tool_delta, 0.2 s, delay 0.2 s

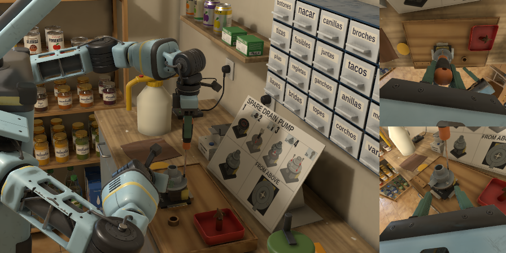R -60 726 1195, 30 53 79, 94 -1 -34, 56. L 12 613 1301, 0 100 0, 8 0 -100, 32. Base. Camera 877, 1 42 91, 100 -3 0

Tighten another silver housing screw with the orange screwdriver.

R500500500 L500499497501499477468 B500500500
